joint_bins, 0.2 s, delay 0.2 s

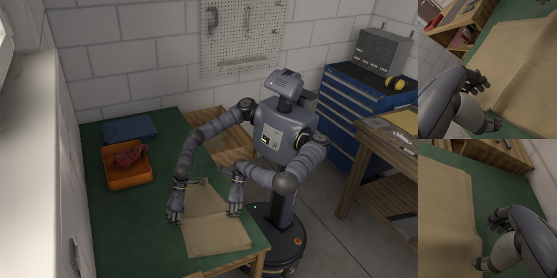R joints 66 20 -66 70 58 -60 10, 670 -49 209, -2 -1 -100, 82 58 -2, 60, tips 15 9 124, 21 84 125, 4 84 125, -12 85 122, -28 87 110. L joints 93 16 -114 118 56 -99 141, 448 69 208, 3 3 -100, -82 -58 -4, 59, tips 15 -9 124, 21 -84 125, 4 -84 125, -12 -84 122, -28 -87 109. Torso joints 639. Base. Camera 1172 766 1333, -52 -63 -58, -77 63 1

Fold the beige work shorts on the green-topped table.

126 128 127 127 127 131 128 160 128 128 128 128 128 128 128 128 128 128 128 128 128 128 128 125 128 126 126 125 129 129 157 128 128 128 128 128 128 128 128 128 128 128 128 128 128 128 128 128 128 128
